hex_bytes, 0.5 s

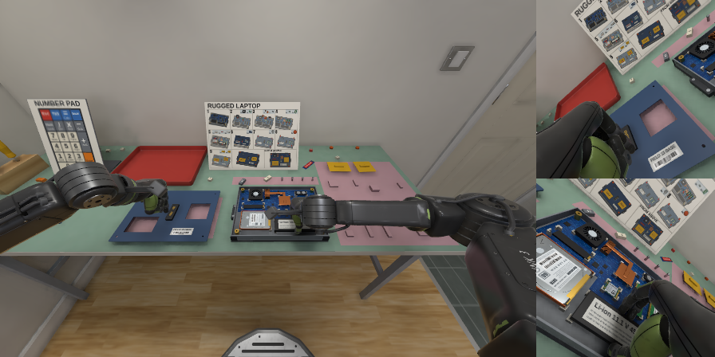R 93 504 340, 1 100 0, -2 0 100, 40, tips 16 18 124, 24 73 125, 6 73 125, -10 42 56, -22 41 51. L -299 413 323, -2 100 -2, 0 -2 -100, 0, tips 21 -44 80, 17 -47 124, 6 -43 74, -10 -40 66, -22 -39 59. Base. Head 0 42. Camera 1321, 0 67 74, 100 0 0

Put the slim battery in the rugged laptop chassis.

7FF8027F580080080070C7ED61C86A81392882F8049218398057EF8167FA7F380E800800800800800800FFF800800800800800800800800800800800800800800800800800800800800
